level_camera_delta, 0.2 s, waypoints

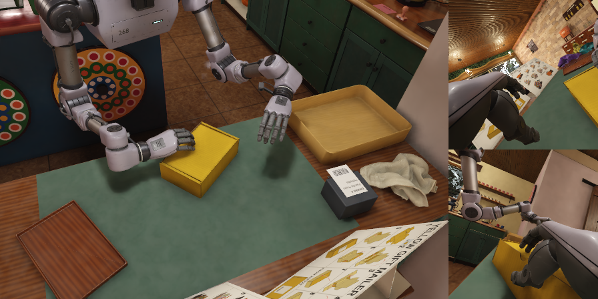R -101 821 818, 55 66 51, 71 -69 13, 49, tips 15 15 124, 23 79 125, 5 79 125, -14 81 122, -35 80 110. L 165 734 770, -21 81 -55, 25 59 77, 76, tips 15 -1 125, 25 -92 126, 5 -92 125, -15 -92 122, -37 -91 108. Base. Camera 888, 4 72 69, 100 -5 0

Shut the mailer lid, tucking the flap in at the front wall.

R500500500500500500501t500500500i500500500m500501500r500498500l500500500 L528495502504482498499t500500500i500501500m500500500r500500500l500500500
